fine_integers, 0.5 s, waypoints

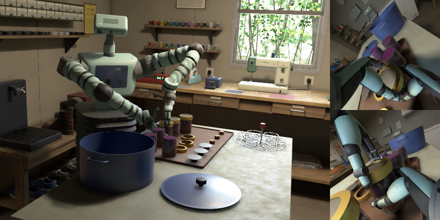R 475 189 44, 64 69 -34, 73 -69 -1, 56, tips 13 3 105, 20 72 105, 5 73 105. L 469 184 106, 0 0 -100, -92 39 0, 71, tips 12 3 105, 20 -81 106, 5 -80 105. Base. Camera 2020 -572 571, -88 42 -23, 42 91 5
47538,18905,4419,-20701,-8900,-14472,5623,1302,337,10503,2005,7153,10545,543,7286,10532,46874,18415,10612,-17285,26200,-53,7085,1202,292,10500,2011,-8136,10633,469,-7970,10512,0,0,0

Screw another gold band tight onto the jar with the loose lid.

47564,18892,4398,-20702,-8938,-14479,4128,1375,2591,10483,1862,5893,10434,486,5783,10232,46951,18482,11325,-18949,25089,-79,8060,1279,1073,10296,2016,-8801,10429,472,-8927,10514,2,1,2
